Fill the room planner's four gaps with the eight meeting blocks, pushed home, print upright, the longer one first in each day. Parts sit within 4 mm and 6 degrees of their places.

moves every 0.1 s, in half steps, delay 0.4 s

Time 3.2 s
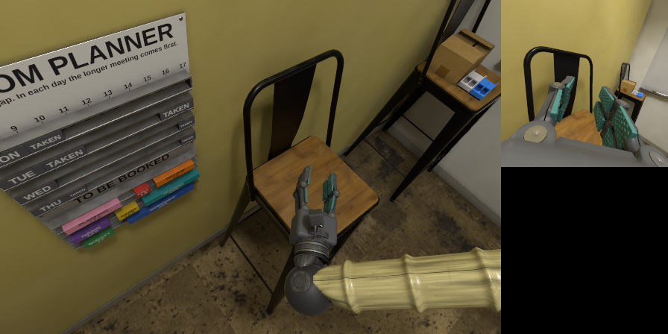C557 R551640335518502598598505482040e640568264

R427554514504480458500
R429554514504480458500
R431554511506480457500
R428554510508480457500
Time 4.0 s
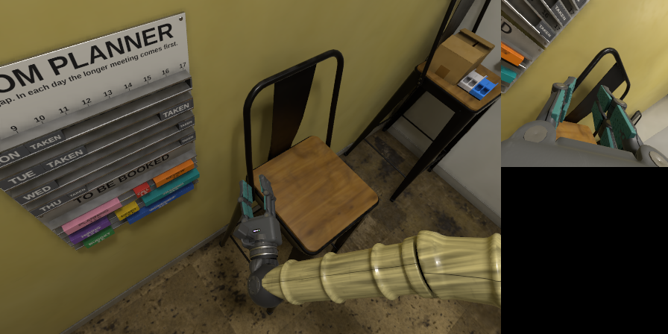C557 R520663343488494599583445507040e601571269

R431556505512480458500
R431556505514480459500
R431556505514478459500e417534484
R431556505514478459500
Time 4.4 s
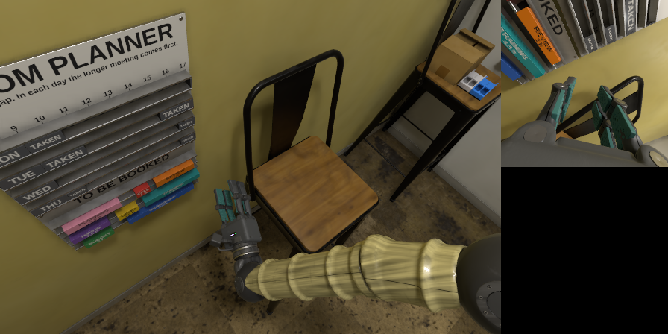C557 R505676345471494596560421513040e582576268

R433556503516480459500
R438554501515482463500
R451544500513484470500
R463530499511486477500e479526497
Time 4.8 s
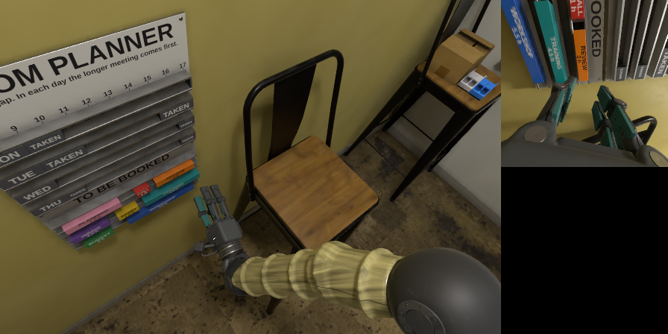C557 R490688347455495589531406511040e565583265

R477520500506492484500e502518508
R490510501504496493500e514512513
R496502501501498498500e511506510
hold
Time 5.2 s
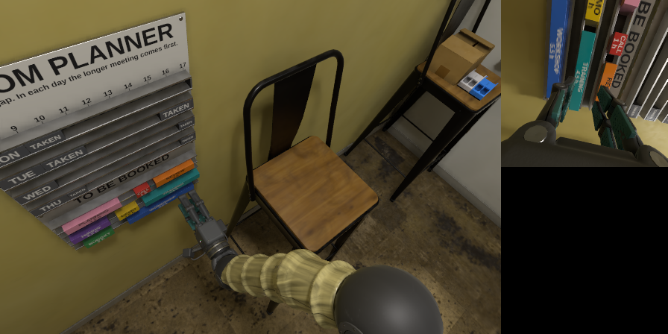C557 R477698348443499582506400502040e551591262

R498500499
hold
hold
hold
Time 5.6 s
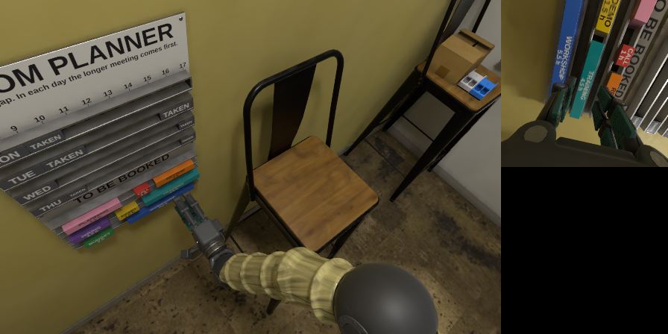C557 R475701348440500580500400500040e552594264

hold
hold
R502498500
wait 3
R493500506
R486498516
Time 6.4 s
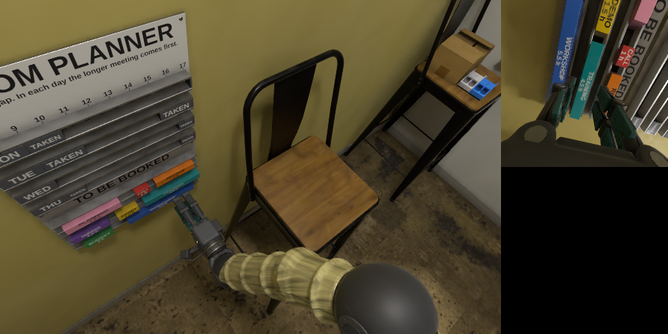C557 R475701348440500580500400500040e552594264

R474498529500498498500
R470498537
R473498532
R479498524
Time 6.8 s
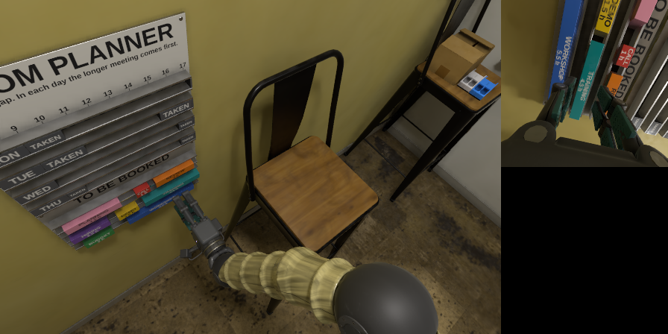C557 R474700349440500580500400500040e552595264

R487500516
R494498510
hold
R498498500
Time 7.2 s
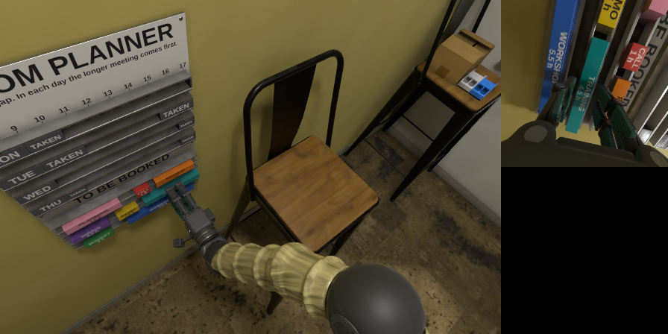C557 R468700356440500580499400500040e551598265

R500500500500500500460
R500500500
hold
hold
